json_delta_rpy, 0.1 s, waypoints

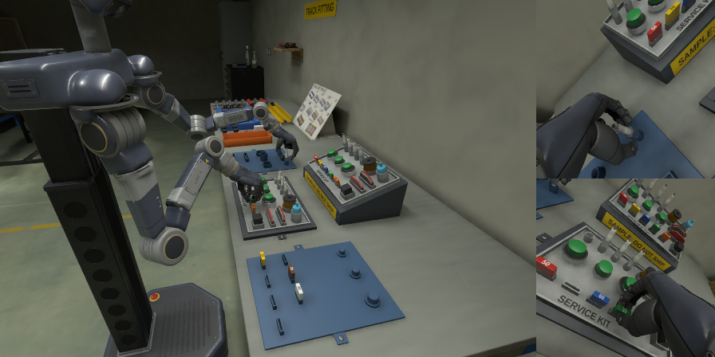R 398 -39 35, 3 1 -100, 100 -2 3, 4, tips 15 36 124, 23 55 126, 7 56 125, -10 43 56, -22 42 51. L 614 270 41, 0 0 -100, -97 22 0, 30, tips 15 -24 124, 24 -69 126, 7 -69 125, -10 -40 66, -21 -39 59. Base. Camera 286 -843 544, 19 86 -47, 98 -22 -1

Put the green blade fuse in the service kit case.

{"right": {"position": {"x": 0.1, "y": 0.6, "z": -0.9}, "grip": 0.00, "thumb": {"thumb_x": 0.5, "thumb_y": 1.5, "thumb_z": -0.5}, "index": {"index_x": 0.1, "index_y": -0.5, "index_z": -0.5}, "middle": {"middle_x": 0.0, "middle_y": -0.5, "middle_z": -0.5}, "ring": {"ring_x": -0.1, "ring_y": 0.3, "ring_z": -0.1}, "little": {"little_x": 1.1, "little_y": -1.8, "little_z": 1.4}}, "left": {"position": {"x": 0.0, "y": -0.2, "z": -0.9}, "rotation": {"roll": -0.2, "pitch": -0.1, "yaw": 0.0}, "grip": 0.21, "thumb": {"thumb_x": 0.0, "thumb_y": -4.4, "thumb_z": 0.0}, "index": {"index_x": 0.0, "index_y": 5.4, "index_z": 0.0}, "middle": {"middle_x": 0.0, "middle_y": 3.9, "middle_z": 0.0}, "ring": {"ring_x": -0.1, "ring_y": 0.0, "ring_z": 0.1}, "little": {"little_x": 0.2, "little_y": 0.0, "little_z": -0.2}}, "base": {"forward": -0.3, "left": 0.3, "turn_left": 0.0}}
